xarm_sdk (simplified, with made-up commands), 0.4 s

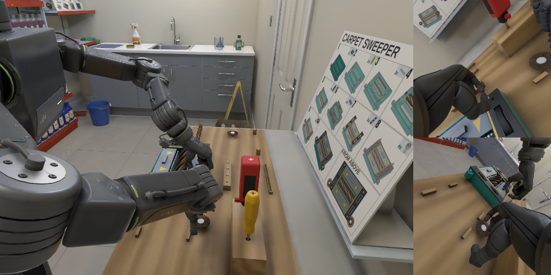R 452 -192 65, 0 0 -100, 8 100 0, 36, tips 12 6 94, 13 73 95, 5 37 62, -9 34 55, -18 33 50. L 501 -11 87, 0 0 -100, -97 26 0, 0, tips 15 -29 90, 16 -46 92, 6 -36 59, -8 -34 53, -18 -33 47. Base. Camera 397 -694 548, 16 88 -44, 99 -17 1
right.set_servo_cartesian([451.7, -192.4, 65.2, -180.0, 0.0, 175.7])
right.set_gripper_position(375)
right.move_thumb(12.1, 6.4, 94.2)
right.move_index(12.9, 72.7, 95.3)
right.move_middle(5.1, 36.5, 61.9)
right.move_ring(-8.6, 34.0, 55.3)
right.move_little(-17.7, 33.1, 49.6)
left.set_servo_cartesian([500.7, -11.1, 87.4, -179.9, -0.1, -104.9])
left.set_gripper_position(0)
left.move_thumb(14.8, -28.7, 90.0)
left.move_index(15.6, -45.9, 91.5)
left.move_middle(5.7, -36.4, 58.9)
left.move_ring(-7.8, -34.0, 52.6)
left.move_little(-17.7, -32.9, 47.4)
base.move(0.0, 0.0, 0.0)

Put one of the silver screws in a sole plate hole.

right.set_servo_cartesian([452.1, -192.4, 65.0, -179.9, 0.0, 175.7])
right.set_gripper_position(378)
right.move_thumb(12.2, 6.8, 94.6)
right.move_middle(5.1, 36.4, 61.1)
right.move_little(-17.7, 33.1, 49.4)
left.set_servo_cartesian([497.8, -11.4, 80.7, -180.1, -0.1, -105.0])
left.move_thumb(14.3, -30.5, 89.5)
left.move_index(15.3, -44.4, 91.4)
left.move_middle(5.7, -36.3, 58.8)
left.move_ring(-7.9, -34.1, 52.5)
left.move_little(-17.6, -32.9, 47.3)
